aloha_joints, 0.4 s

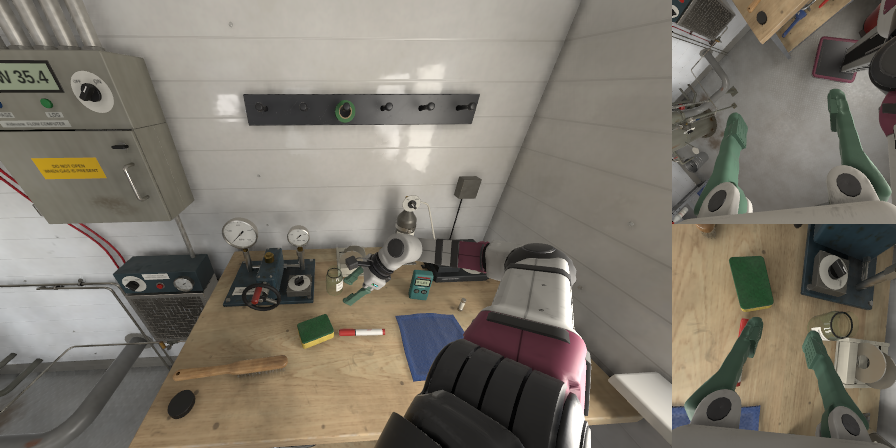R joints -22 86 94 -68 41 -60, 384 -429 1031, 51 27 -82, 62 -77 14, 52. L joints 41 121 98 -40 105 -41, 260 300 1401, 24 -27 -93, -91 -41 -11, 100. Torso joints 850. Head -48 31. Camera 110 -67 1522, 57 -64 -51, -74 -67 0
[0.723, 2.113, 1.708, -0.692, 1.835, -0.710, 1.00, -0.390, 1.496, 1.644, -1.185, 0.708, -1.045, 0.52, 0.850, -0.837, 0.540]

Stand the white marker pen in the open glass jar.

[0.721, 2.112, 1.707, -0.693, 1.834, -0.711, 1.00, -0.487, 1.418, 1.658, -1.123, 0.784, -1.187, 0.52, 0.850, -0.837, 0.541]
